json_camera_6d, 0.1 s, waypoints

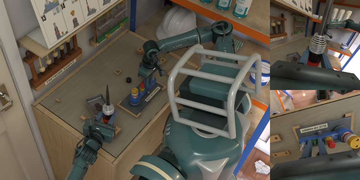R 61 -34 1538, -3 66 75, -60 59 -54, 20. L -99 86 1256, 32 -65 69, 94 27 -18, 35. Base. Camera 2101, 4 -65 -76
{"right": {"position": [0.061, -0.034, 1.538], "rotation": [0.800, 0.470, -0.374, -0.600, 0.591, -0.540], "gripper": 0.020}, "left": {"position": [-0.099, 0.086, 1.256], "rotation": [0.068, -0.711, -0.700, 0.945, 0.271, -0.184], "gripper": 0.035}, "base": [0.000, 0.000, 0.000]}

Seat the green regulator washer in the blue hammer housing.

{"right": {"position": [0.062, -0.034, 1.538], "rotation": [0.799, 0.470, -0.374, -0.600, 0.591, -0.540], "gripper": 0.029}, "left": {"position": [-0.098, 0.084, 1.254], "rotation": [0.070, -0.708, -0.703, 0.946, 0.272, -0.179], "gripper": 0.026}, "base": [0.000, 0.001, 0.000]}
